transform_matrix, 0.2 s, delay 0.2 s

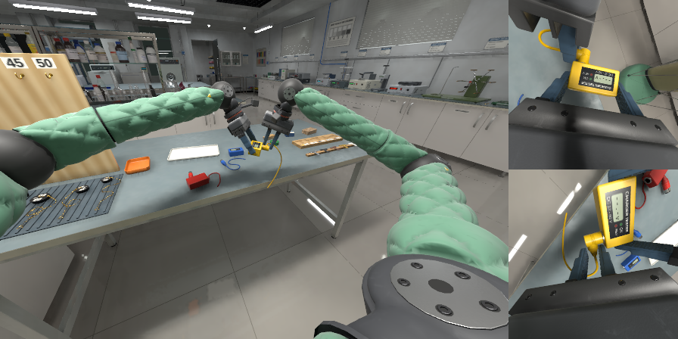R 649 -451 152, 23 24 -94, 62 71 33, 20. L 647 -380 161, -37 -37 -85, -76 65 5, 80. Camera 137 -56 422, 72 -46 -52, -54 -84 0
right matrix: -0.753 0.616 0.231 0.649 0.658 0.714 0.241 -0.451 -0.016 0.333 -0.943 0.152; gripper: 0.020
left matrix: -0.538 -0.758 -0.370 0.647 -0.666 0.651 -0.366 -0.380 0.518 0.049 -0.854 0.161; gripper: 0.080

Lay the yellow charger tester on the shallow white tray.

right matrix: -0.816 0.537 0.213 0.652 0.575 0.788 0.218 -0.461 -0.050 0.300 -0.953 0.182; gripper: 0.021
left matrix: -0.472 -0.827 -0.303 0.675 -0.736 0.560 -0.380 -0.370 0.485 0.044 -0.874 0.160; gripper: 0.070
